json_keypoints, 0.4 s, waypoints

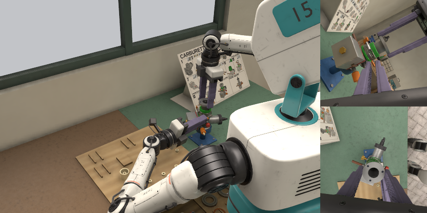R 544 -25 197, 0 0 -100, -100 0 0, 57. L 502 9 140, 31 -95 0, -29 -10 95, 12. Base. Camera -437 557 914, 78 -30 -55, -36 -93 1
{"right": {"points": [544.9, -24.9, 316.8, 582.7, -24.5, 196.6, 506.0, -24.5, 196.9]}, "left": {"points": [463.9, 123.1, 140.0, 497.1, 7.6, 155.0, 506.4, 10.7, 124.8]}, "base": [0.0, 0.0, 0.000]}

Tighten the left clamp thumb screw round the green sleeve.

{"right": {"points": [544.6, -24.9, 317.0, 577.8, -24.5, 196.9, 511.0, -24.5, 197.0]}, "left": {"points": [467.0, 114.8, 139.2, 505.0, 1.0, 155.4, 504.8, 0.8, 123.6]}}
